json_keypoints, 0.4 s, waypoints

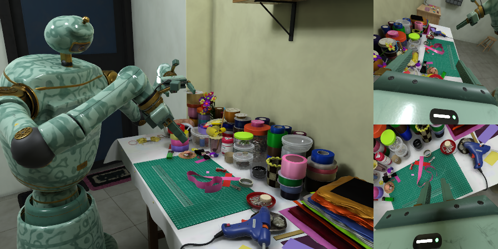R 625 -88 963, 53 34 -78, 53 -85 -1, 25. L 450 325 1007, 66 -70 -29, -73 -68 -2, 110. Camera 942 -846 1252, -35 89 -29, 93 37 0
{"right": {"points": [562.1, -128.4, 1056.6, 613.4, -68.5, 963.3, 637.2, -106.8, 962.8]}, "left": {"points": [371.0, 408.0, 1042.1, 402.4, 280.3, 1005.7, 497.5, 368.9, 1008.8]}}

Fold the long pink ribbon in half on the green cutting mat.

{"right": {"points": [610.2, -75.2, 953.8, 644.8, -39.0, 842.5, 666.2, -78.4, 845.4]}, "left": {"points": [371.0, 407.9, 1042.1, 402.3, 280.1, 1005.8, 497.4, 368.6, 1008.9]}}
